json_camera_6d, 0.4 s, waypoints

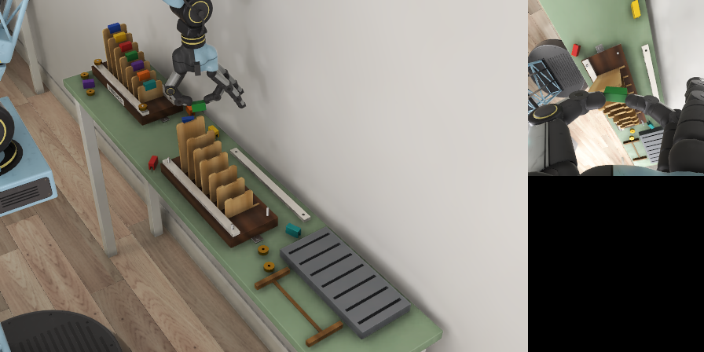R -172 -194 1894, 1 77 64, 98 -12 13, 29, tips 0 -28 159, 30 114 166, 0 24 160, -30 110 168. Base. Camera 1284, 0 -77 -63
{"arm": {"position": [-0.172, -0.194, 1.894], "rotation": [-0.178, -0.627, 0.758, 0.984, -0.121, 0.132], "gripper": 0.029, "thumb": [0.000, -0.028, 0.159], "index": [0.030, 0.114, 0.166], "middle": [0.000, 0.024, 0.160], "ring": [-0.030, 0.110, 0.168]}, "base": [0.000, 0.000, 0.000]}

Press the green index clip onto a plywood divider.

{"arm": {"position": [-0.140, -0.116, 1.852], "rotation": [-0.458, -0.570, 0.682, 0.889, -0.294, 0.351], "gripper": 0.014, "thumb": [0.000, -0.015, 0.152], "index": [0.030, 0.111, 0.167], "middle": [0.000, 0.007, 0.152], "ring": [-0.030, 0.107, 0.170]}, "base": [0.000, 0.000, 0.000]}
